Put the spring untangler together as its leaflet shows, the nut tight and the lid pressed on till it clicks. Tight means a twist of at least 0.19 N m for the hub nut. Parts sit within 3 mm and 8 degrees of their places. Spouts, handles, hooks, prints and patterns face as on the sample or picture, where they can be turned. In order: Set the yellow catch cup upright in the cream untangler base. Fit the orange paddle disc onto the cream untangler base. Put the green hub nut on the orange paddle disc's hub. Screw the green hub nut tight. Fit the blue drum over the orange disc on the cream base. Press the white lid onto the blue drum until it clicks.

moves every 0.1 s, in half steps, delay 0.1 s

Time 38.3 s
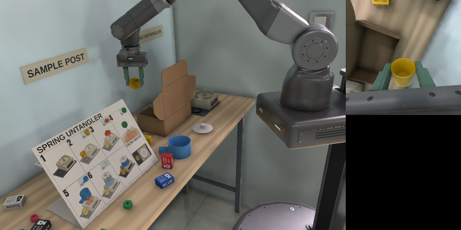C526 R452593518498600500401498516046e520479480

R566414508470524495500
R569416504469524499500
R574418499471524501500
R579422494470524503500
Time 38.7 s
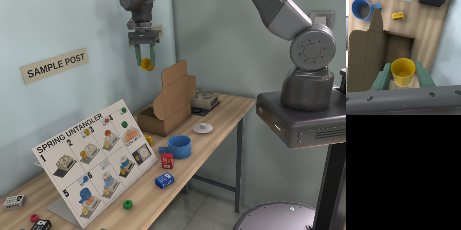C526 R466575520498598478406506533046e534469484

R585428489472522506500
R590438484474520506500
R596448478478518507500
R600460470481516510500
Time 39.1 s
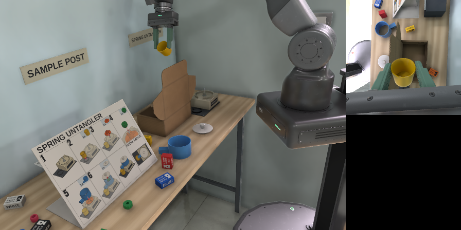C526 R485560517489591460412509546046e552458483

R602478469481514510500
R602496471481512510500
R596522478480512514500
R588544484480514516500
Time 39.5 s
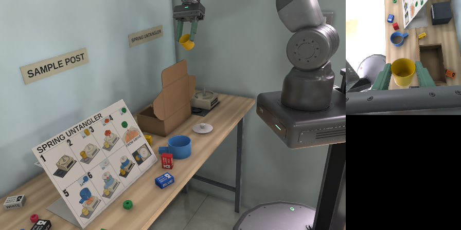C526 R507557510476583449416509554046e567452480

R573566495479514518500
R559582504481512518500
R545592509483510519500
R534596512485510519500
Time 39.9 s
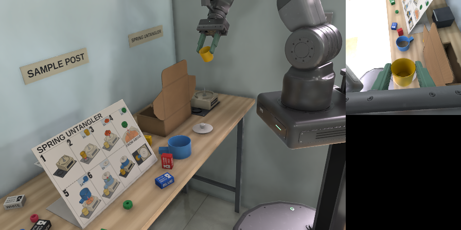C526 R522572510459570441421505561046e566457495

R527598515488510518500
R524598518490510518500
R523598518489510520500
R523598518489510520500
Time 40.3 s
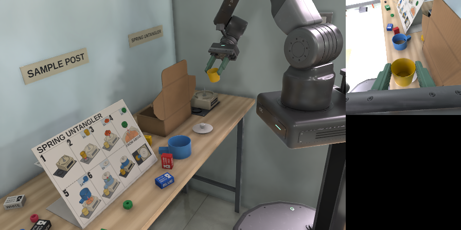C526 R527594514445556438426500567046e563475522

R521600517491510519500
R517600514492510517500
R512598509495510513500
R507594506497508512500
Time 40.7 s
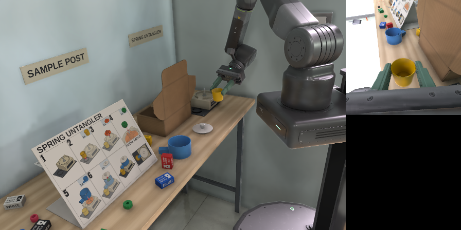C526 R531616517433543439431495572046e565500544

R503576503498506508500
R500552500
R500526498
R500506498500500500500
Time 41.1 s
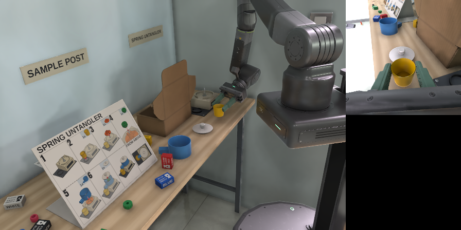C526 R532631518429539441434493575046e566514552

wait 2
R499500498
hold
R499500498
R498500500
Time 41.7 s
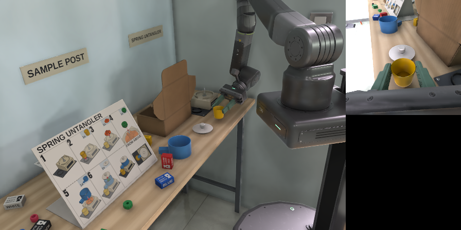C526 R532631518429538441434493575046e566515552

hold
R499500498
hold
hold
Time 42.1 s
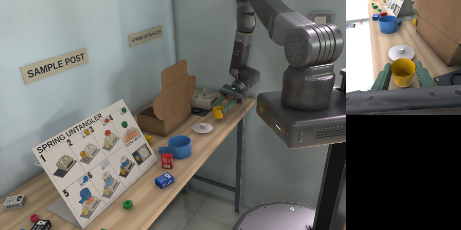C526 R532632518429538441434493575046e565515552

R500508498
R500518498
R498522500500500498500
R499518498
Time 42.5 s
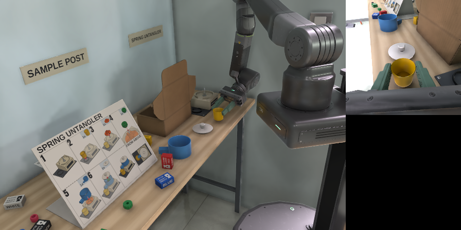C526 R532635518429539441434493575046e565518553

R499510498
hold
R500500498
hold
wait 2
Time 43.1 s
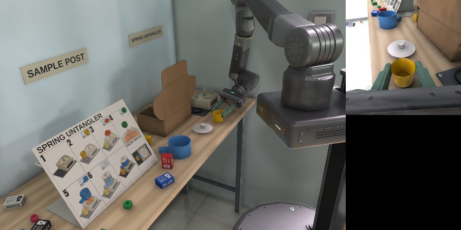C526 R531636518429539441434494575046e564519553

R500498500
R502498500
hold
hold
hold
R499500498500500500515
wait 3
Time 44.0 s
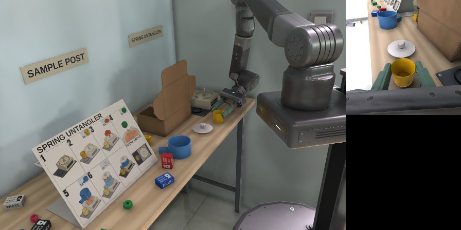C526 R532636518429539441434494575046e565519553

hold
hold
hold
hold
R500498498506502491500
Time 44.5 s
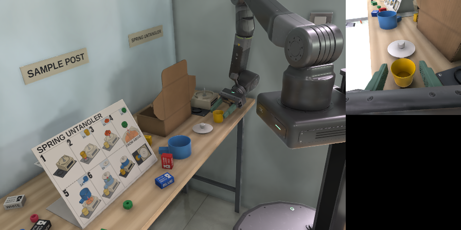C526 R532636518429539441434494575061e565519553

R500498498512502482500
R500498498516502475500
R500500500519502472500
R500500500521500472500
